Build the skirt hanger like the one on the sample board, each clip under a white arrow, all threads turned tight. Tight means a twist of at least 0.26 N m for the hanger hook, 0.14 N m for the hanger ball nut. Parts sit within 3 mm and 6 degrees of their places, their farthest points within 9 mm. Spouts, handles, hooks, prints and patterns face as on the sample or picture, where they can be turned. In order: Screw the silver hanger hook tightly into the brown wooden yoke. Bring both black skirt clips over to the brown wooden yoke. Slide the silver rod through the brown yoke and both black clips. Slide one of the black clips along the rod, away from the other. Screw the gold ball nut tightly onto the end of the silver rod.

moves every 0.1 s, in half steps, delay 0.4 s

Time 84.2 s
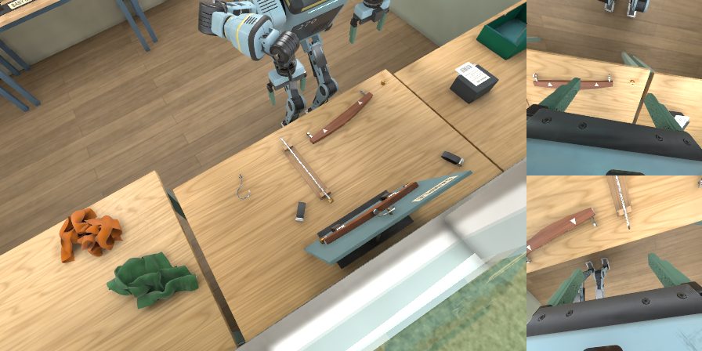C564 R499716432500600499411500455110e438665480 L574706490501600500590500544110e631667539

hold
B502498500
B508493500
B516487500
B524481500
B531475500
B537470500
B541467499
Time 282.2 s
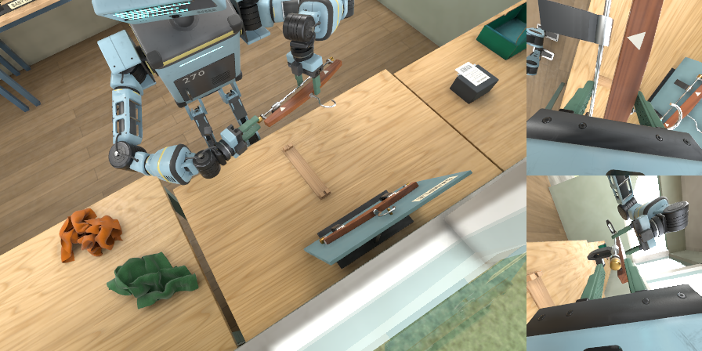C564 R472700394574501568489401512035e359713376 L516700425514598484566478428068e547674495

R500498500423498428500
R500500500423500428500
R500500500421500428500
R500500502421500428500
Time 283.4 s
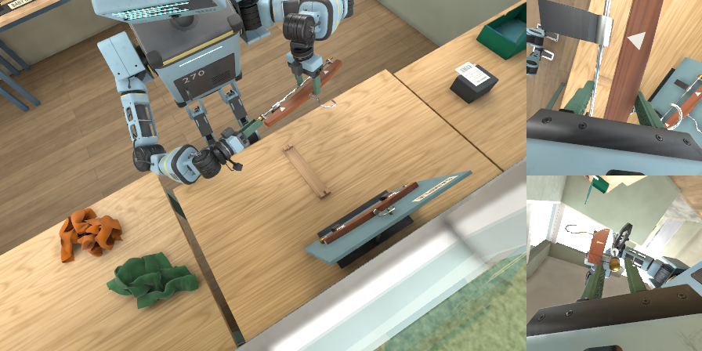C564 R472700394574501568459580543035e367731385 L516700425514598484566478428068e547674495

R500498500446500452500
R503500505468500469500
R510500512486500486500
R512500512
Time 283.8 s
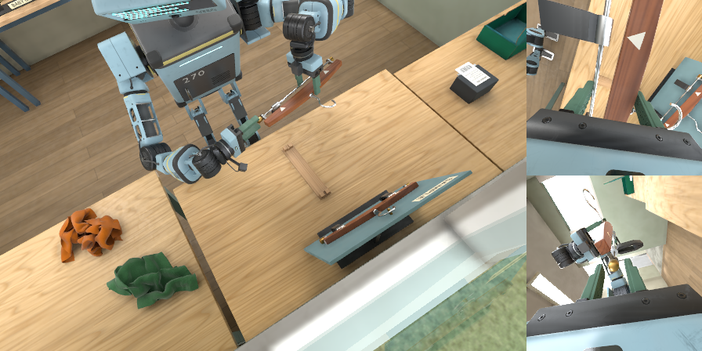C564 R472700394574501568506599491035e371735388 L516700425514598484566478428068e547674495

hold
R502500502
R500498502500500500466
hold
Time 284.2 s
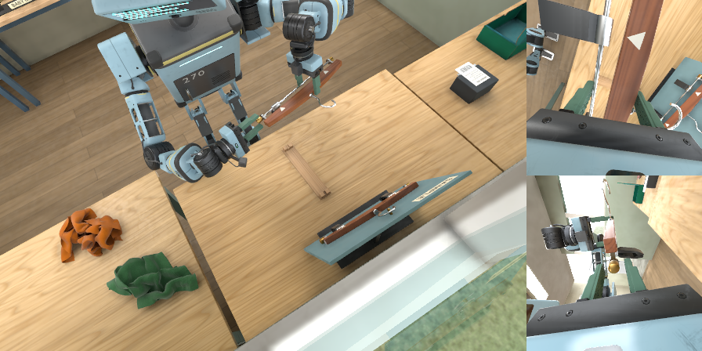C564 R474700396574501567520595476035e373736390 L516700425514598484566478428068e547674495

hold
R500500500
hold
hold
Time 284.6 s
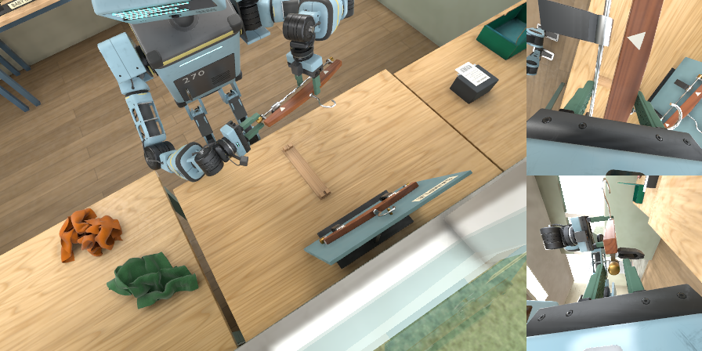C564 R474700396574501567520595476019e373736390 L516700425514598484566478428068e547674495

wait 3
R500500500516500514500
R500500500534500531500
R500500500553500550500
R500500500568500562500
R500500500575502569500
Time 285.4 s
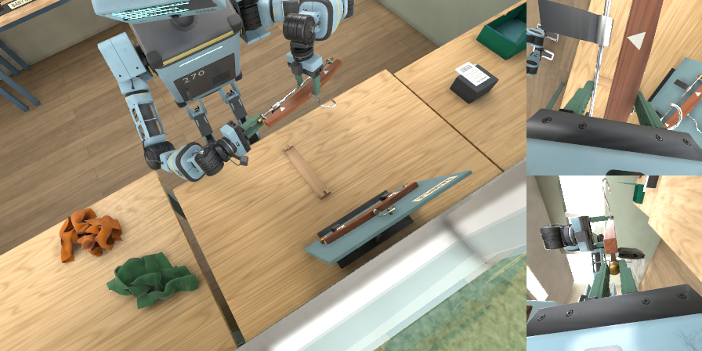C564 R474700396574501567519596478018e373736390 L516700425514598484566478428068e547674495

R500500500577502572500e479478481
R500500500577502572500
R500502500577500572500
R500500500579502572500
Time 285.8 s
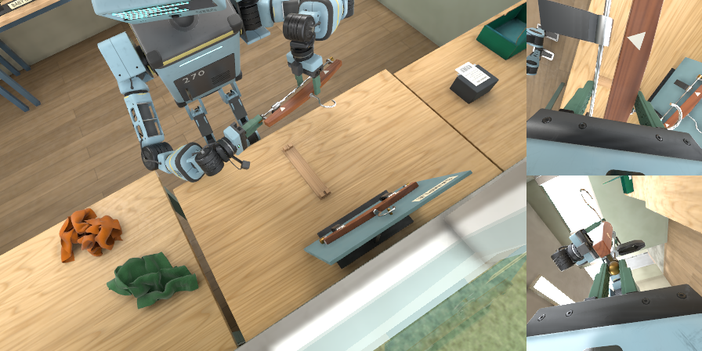C564 R475700396574501568481596520018e371733387 L516700425514598484566478428068e547674495

R500500500579502572500
R500500500577502572500
R500500500577502572500e482468481
R500500500577502572500
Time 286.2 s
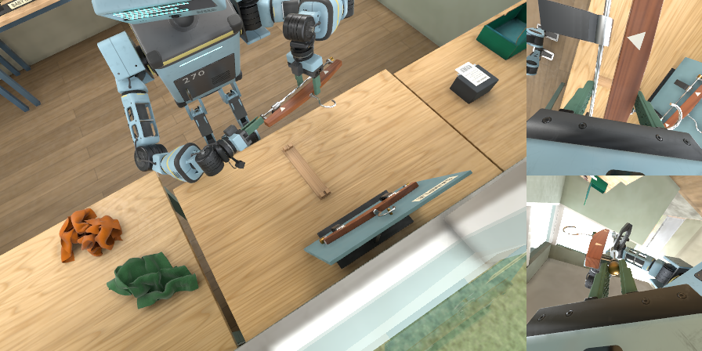C564 R475700396573501568441550563018e367728383 L516700425514598484567478429068e547674495

R500500500577502572500
R500502500577500572500
R500502500576500574500
R500502500576502574500
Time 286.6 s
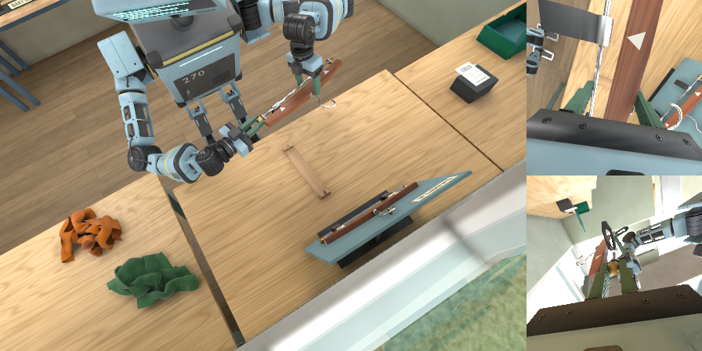C564 R474700396573500568434474571018e364722380 L516700425514598484566478428068e547674495

R500500500576502574500e486458486
R500502500576500574500
R500500500575500571500
R500504500575502571500
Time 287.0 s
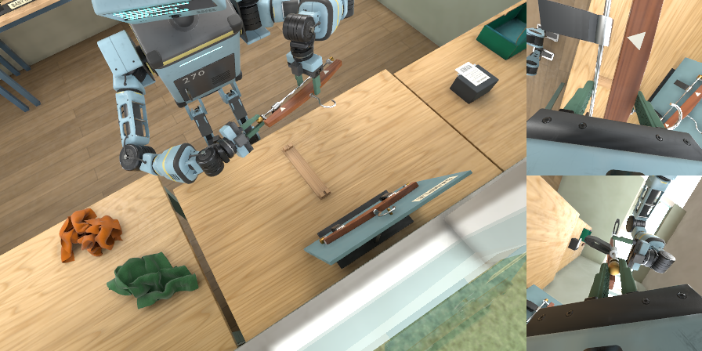C564 R475700396573500568465414537018e361716377 L516700425514598484567478429068e547674495

R498500500576500574500
R498502500576500574500
R500500500574500573500
R500502500574500573500
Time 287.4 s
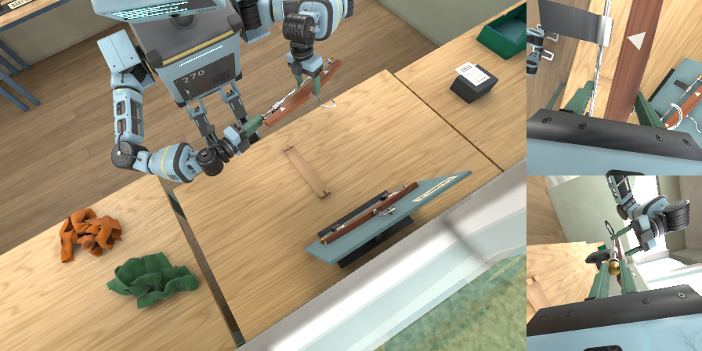C564 R475700396574500568516403482018e359709375 L516700425514598484566478428068e547674495

R500502500576500574500e499452492
R498502500576500574500
R498500500574500573500
R498500500575500571500
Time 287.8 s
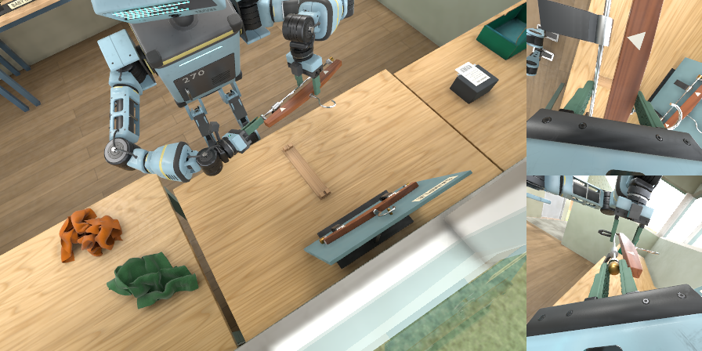C564 R475700396574500567557448437018e359701373 L516700425514598484566478428068e547674495

R500504500577500572500
R500504500576500574500
R498502500574500573500
R498502500574500573500
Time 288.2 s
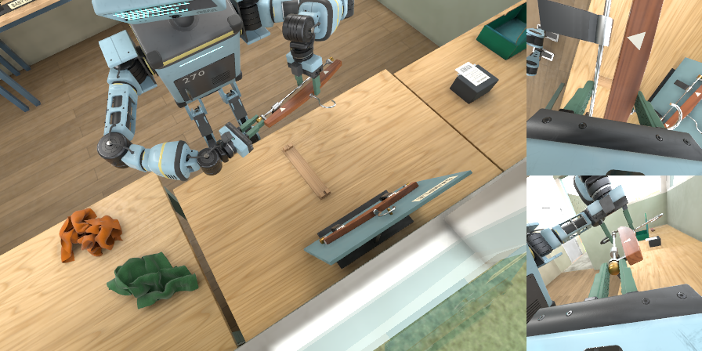C564 R475700396574500567566523428018e359692372 L516700425514598484566478428068e547674494

R498502500573502571500
R498502500559502557500
R498502498541500540500
R498502498521500523500
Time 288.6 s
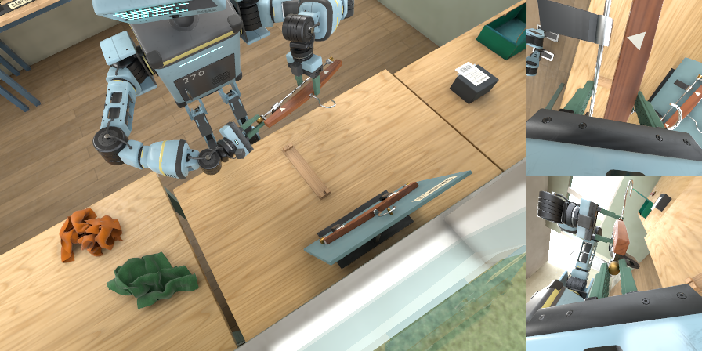C564 R475700396574500568536585461018e360684372 L516700425515598484566478428068e547674494

hold
hold
hold
hold
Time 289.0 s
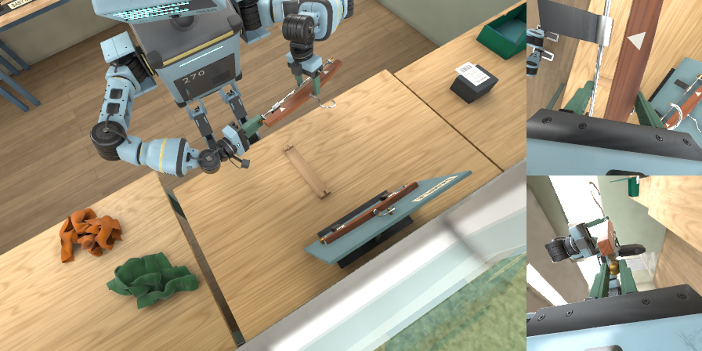C564 R475700396573500568502600498018e361680372 L516700425515598484566478428068e547674494

hold
hold
R498502500498500502510
R498502500498500502506
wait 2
R500500500
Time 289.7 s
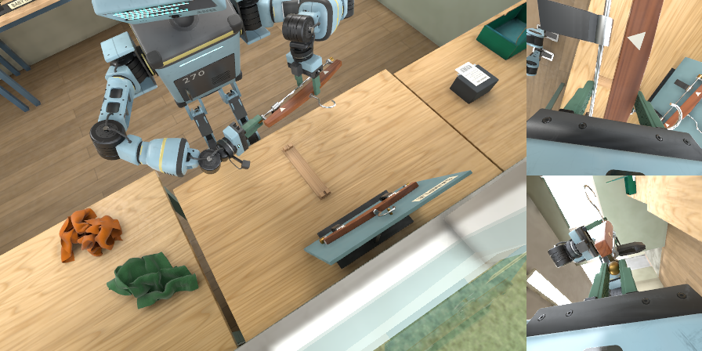C564 R475700396574500568500600500021e361680372 L516700425514598484566478428068e547674494

R493500493
R488500488497500495511
R489500490484500484500
R494500497466500469500e492508499
R500500500445500450500
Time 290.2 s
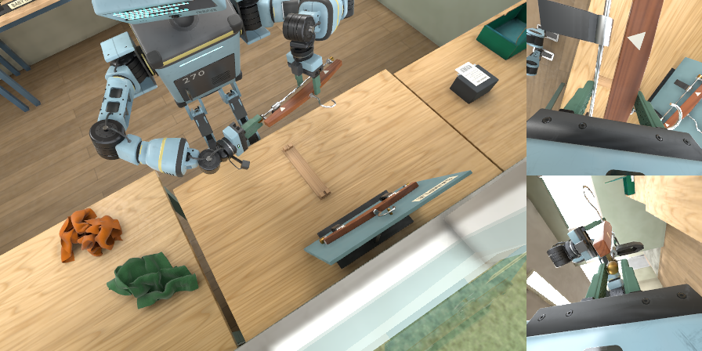C564 R474700396574501568499600499024e361679372 L516700425514598484566478428068e547674494

R500498502429498433500
R500500500420498426500
R500498498420500426500
R500500500420500426500
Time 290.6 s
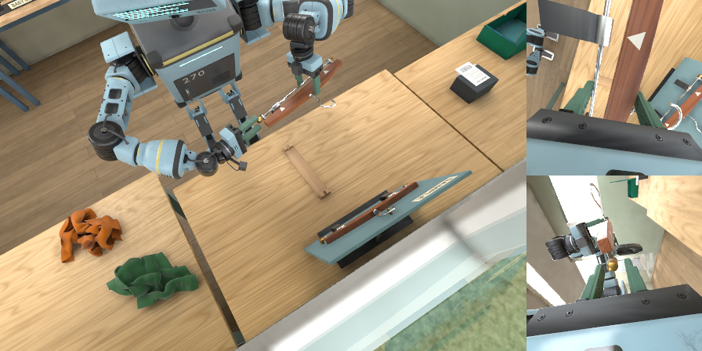C564 R472700394574501567515597482035e359682372 L516700425514598484566478428068e547674495

R500500502420498426500
R500500502420498426500
R500498500420500426500
R500498500420500426500
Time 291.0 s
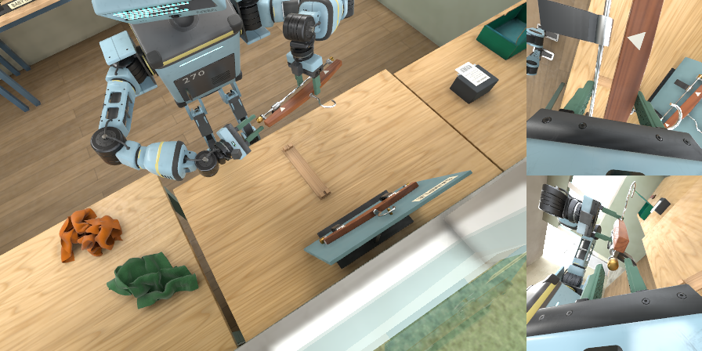C564 R473700394574501567558551436035e357691372 L516700425514598484566478428068e547674495

R500498500420498426500e503532505
R500500502420498426500
R500500502420500426500
R500500500420500426500
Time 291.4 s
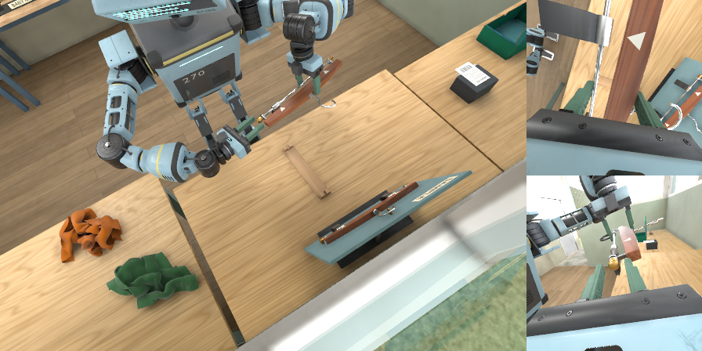C564 R473700394574501567565473429035e357699373 L516700425514598484566478428068e547674495

R500498500420498426500
R500500500420498426500
R500500500422498426500
R500500500422500426500e508532511
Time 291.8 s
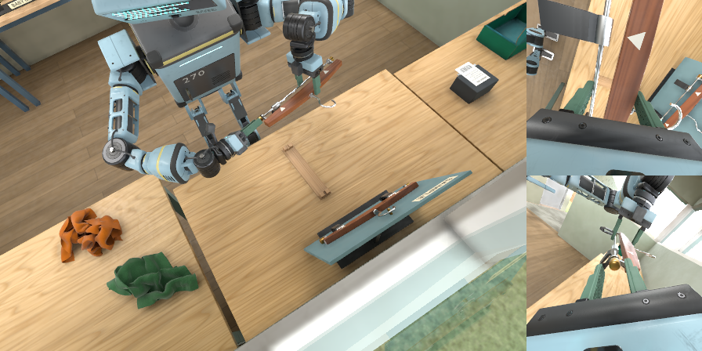C564 R473700394574501567532412466035e357707374 L516700425514598484566478428068e547674495

R500500500420500424500
R500498502420498426500
R500500502420498426500
R500498500420500426500
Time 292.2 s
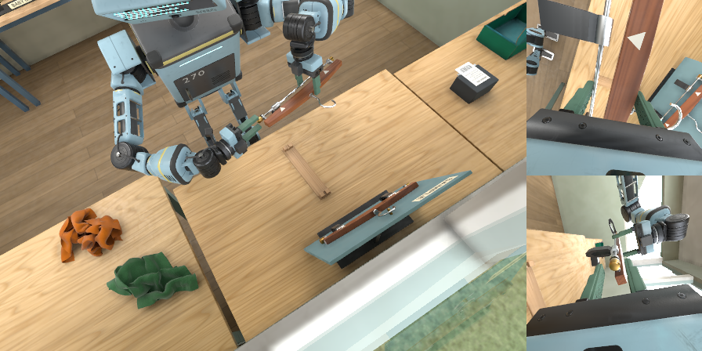C564 R473700394574501568479405524035e359715377 L516700425514598484566478428068e547674495

R500500500420500426500
R498500500420500426500
R500500502420498426500e514526514
R500498500420498426500
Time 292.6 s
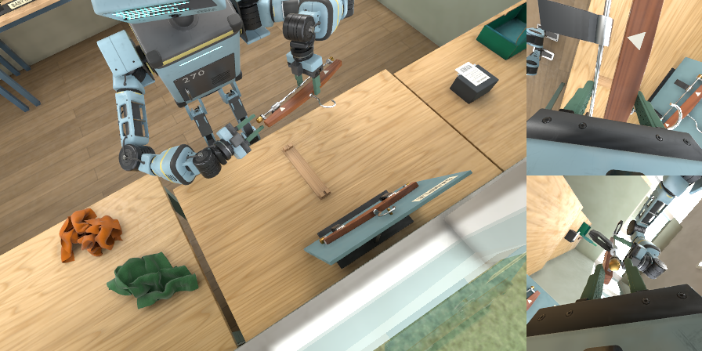C564 R473700394573501568439457567035e362722380 L516700425514598484566478428068e547674495

R500498500420498426500
R500500500420500426500
R500500500420500424500
R500500500420500426500
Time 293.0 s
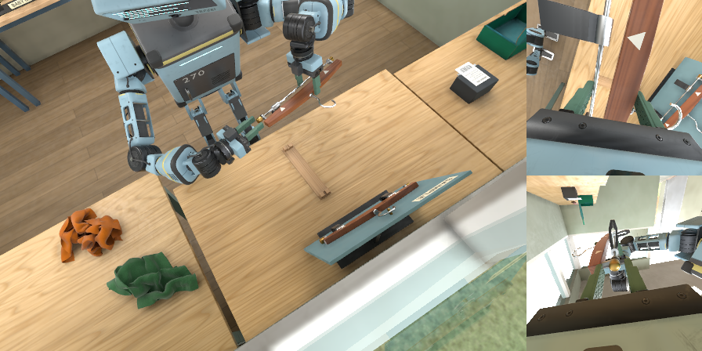C564 R473700394574501568437536568035e366728383 L516700425514598484566478428068e547674495

R500500500421500428500
R500498502428498435500
R502500502441498447500
R509500507466500469500
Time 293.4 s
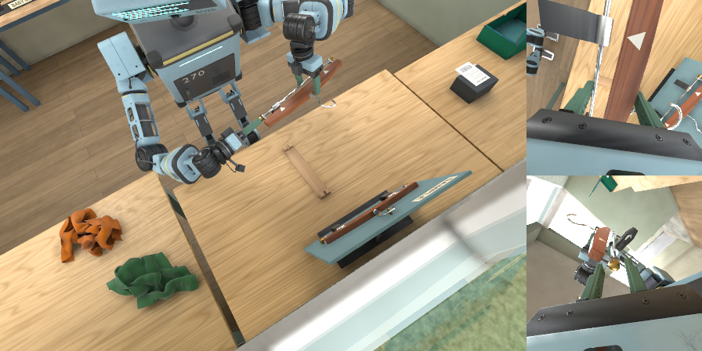C564 R473700394574500567474592528035e369734387 L516700425514598484566478428068e547674495

R514500512
R510498512
R503500505500500500500
hold
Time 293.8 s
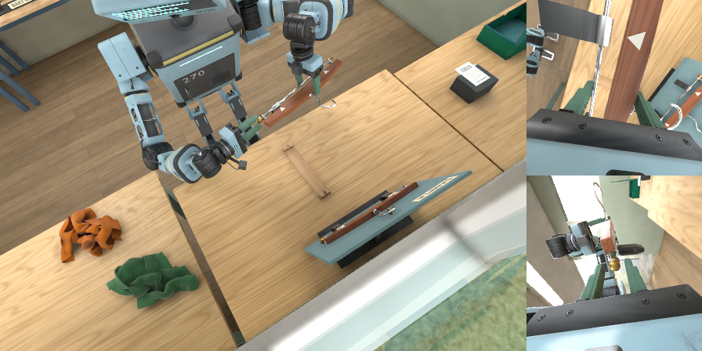C564 R473700394574501568516597481035e373736390 L516700425514598484566478428068e547674495

R498500500500500500465
hold
hold
hold
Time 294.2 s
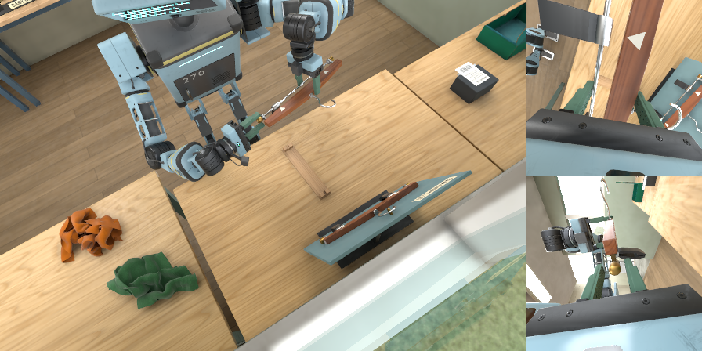C564 R475700396574501568518596479035e374736390 L516700425514598484566478428068e547674495

hold
hold
hold
hold
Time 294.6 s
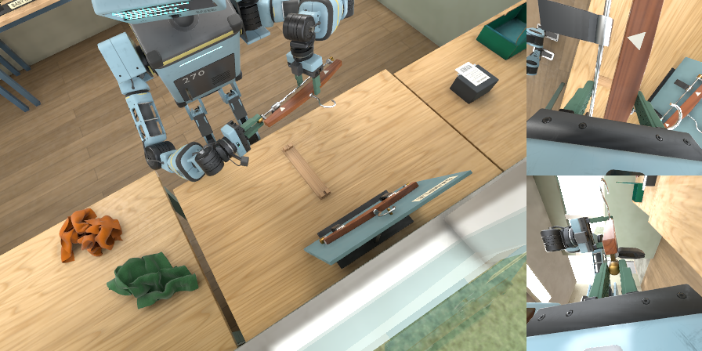C564 R475700396574501568518596479018e374736390 L516700425514598484566478428068e547674495

hold
R500500500516500514500e493492493
R500500500534500531500
R500500500554500548500
R500500500568500562500
R500500500575500569500
R500498500577502572500
R500500500577502572500
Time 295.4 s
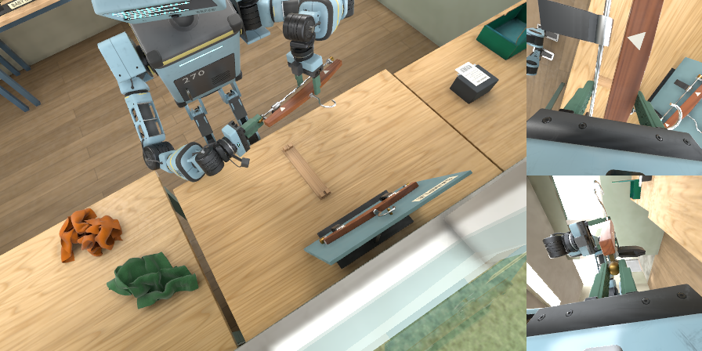C564 R475700396574501568503600496018e372734388 L516700425514598484566478428068e547674495

R500500500577502572500
R500500500579502572500
R500500500579502572500e480472481
R500500500577502572500
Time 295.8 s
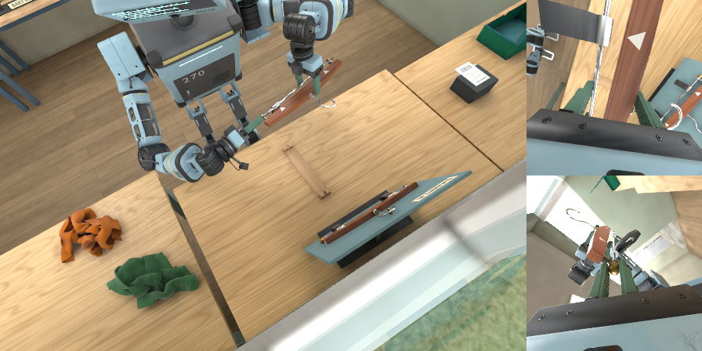C564 R475700396573501568456576547018e369730385 L516700425514598483566478428068e547674495

R500500500577502572500
R500502500577502572500
R500500500577502572500
R500500500576502574500
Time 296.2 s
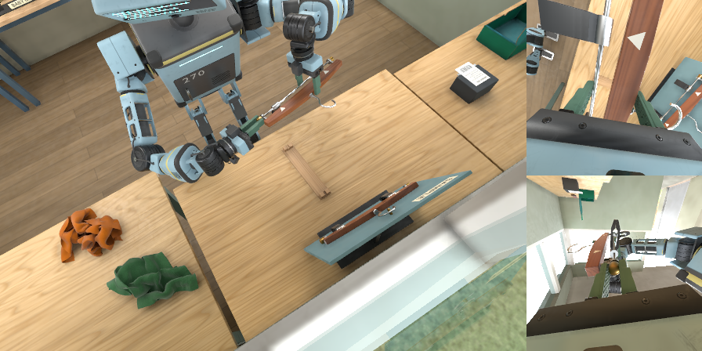C564 R475700396573500568432509573018e365725381 L516700425514598483566478428068e547674495

R500500500576502574500
R500502500577502572500
R500502500576500574500e488460484
R500502500576500574500
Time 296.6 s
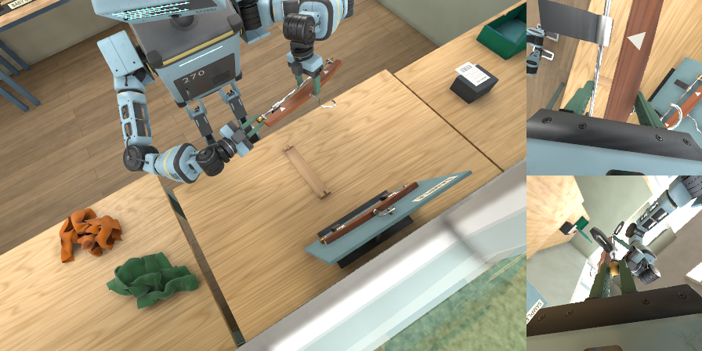C564 R475700396573500568447437557018e362719378 L516700425514598483566478428068e547674495

R500500500574500573500
R500500500574500573500
R500502500574500573500
R500502500574500573500
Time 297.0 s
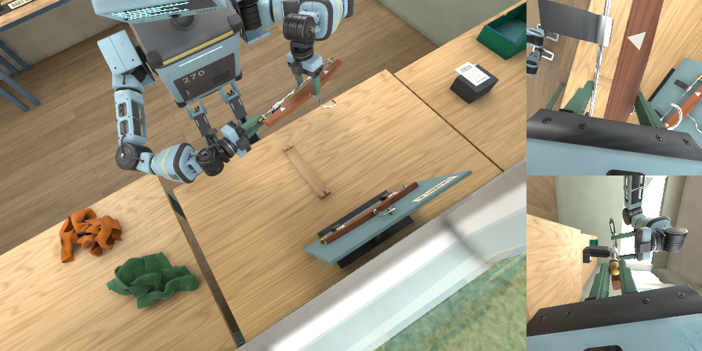C564 R475700396574500568493401507018e360712375 L516700425514598484567478429068e547675495

R500502500574500573500
R500502500576500574500
R500502502576500574500e499454494
R498502500575500571500
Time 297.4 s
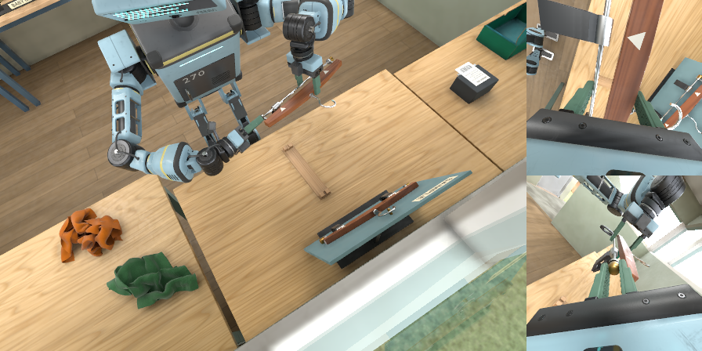C564 R475700396574500568542422454018e359705374 L516700425514598484567478429068e547674494

R498500500575500571500
R500502500576500574500
R500502500576500574500
R500502500576502574500
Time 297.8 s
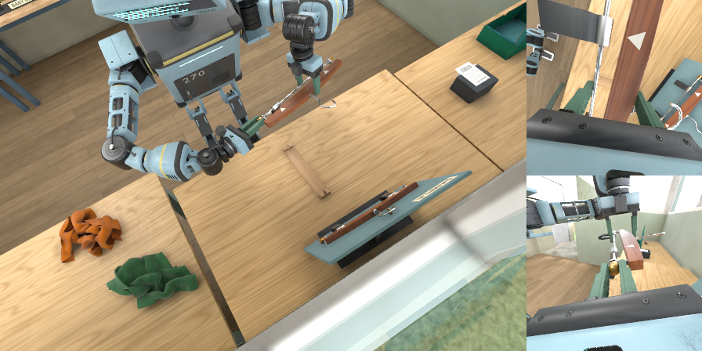C564 R475700396574500567567488427018e359696372 L516700425515598484566478428068e547674494

R498502500575502571500
R498502500575502571500
R500502500573502571500
R500502498560502559500e512458504
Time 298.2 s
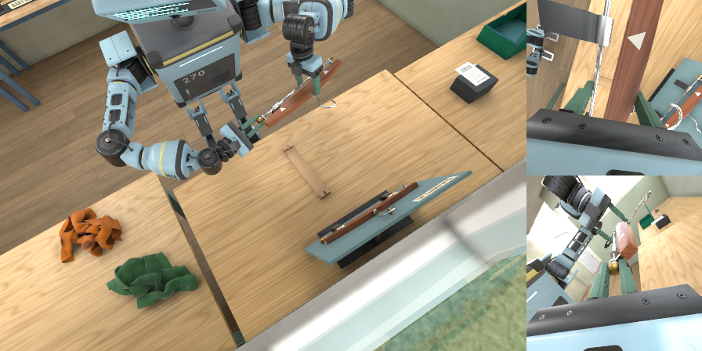C564 R475700396574500568554561442018e360688372 L516700425515598484566478428068e547674494

R500502498540502542500
R498502498521502523500
hold
hold
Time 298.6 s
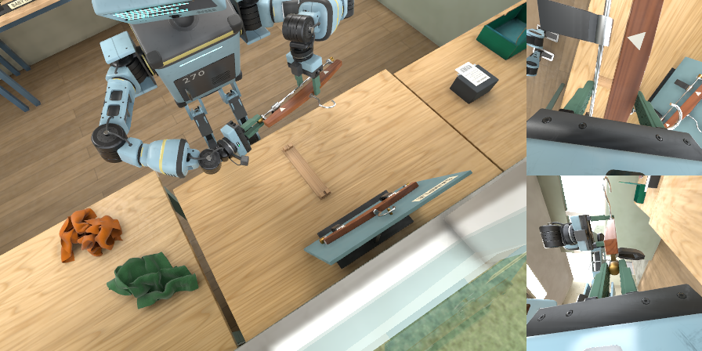C564 R475700396573500568512599488018e361681372 L516700425514598484566478428068e547674494

hold
hold
hold
hold
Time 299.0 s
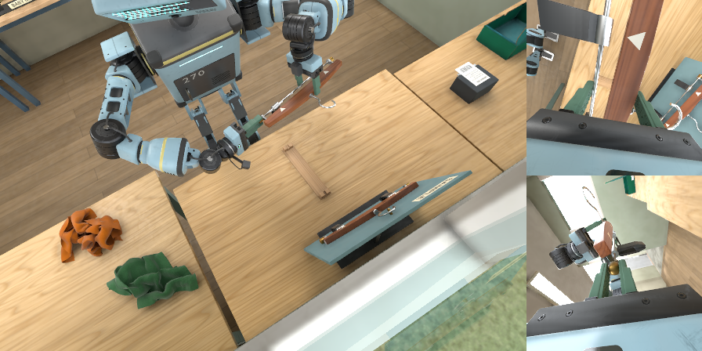C564 R475700396574500568498600503018e362679373 L516700425514598484566478428068e547674494

hold
R498502500498500502510
R498502500498500502506
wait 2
R496500497
R489500490
R488498488489500490511
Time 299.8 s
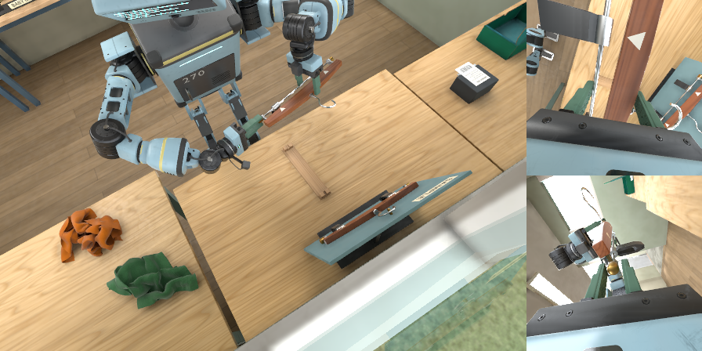C564 R475700396574500568497600503024e362678373 L516700425514598484566478428068e547674495

R493498493475500476500
R498500500456498457500
R500500502436498440500
R500500500423500430500
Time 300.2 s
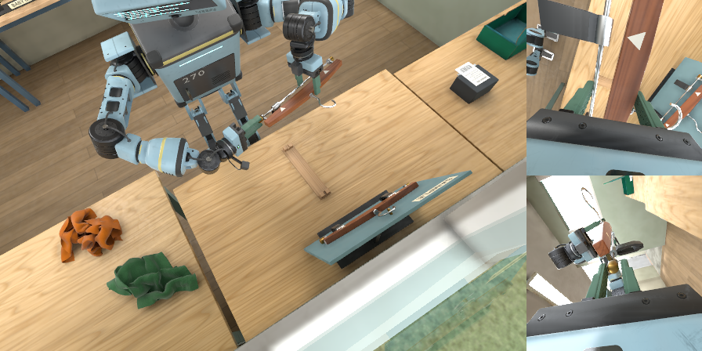C564 R473700395574501567497600501024e360678373 L516700425514598484566478428068e547674495

R500498500420500426500
R500498500420498426500
R500500500420498426500
R500500500420500426500
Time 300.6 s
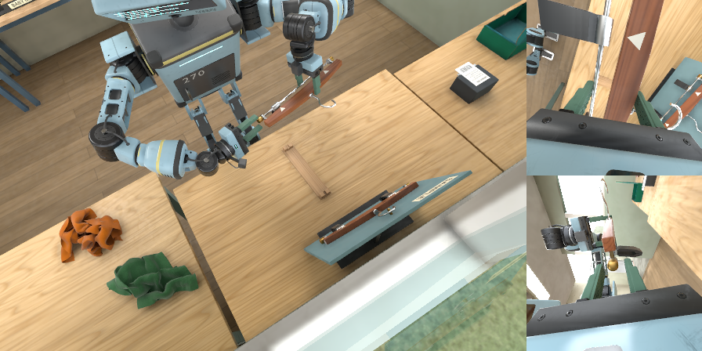C564 R473700395574501568531588465035e358685372 L516700425514598484566478428068e547674495

R500500500420500426500
R500498502420498426500
R500500502420498426500e501534504
R500500500420498426500
